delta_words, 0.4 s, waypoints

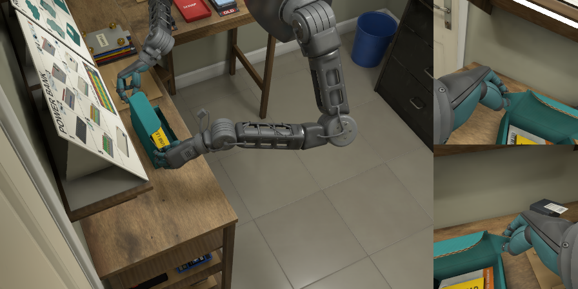R -292 1194 1095, -2 77 -64, -100 -1 2, 0, tips 14 41 123, 23 52 125, 6 55 125, -10 40 62. L -175 1191 871, -68 58 45, 57 2 82, 0, tips 14 -41 124, 20 -53 125, 3 -55 126, -13 -49 122. Base. Camera 2110, 0 80 60, 100 0 0

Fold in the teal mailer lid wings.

R right 21 down 1 near 10 cw 16t503514495i498492496m500490495r500501495 L right 4 down 1 away 19 tipaway 1 ccw 16 open 1t503486494i500508497m501508496r500500500 B500500500
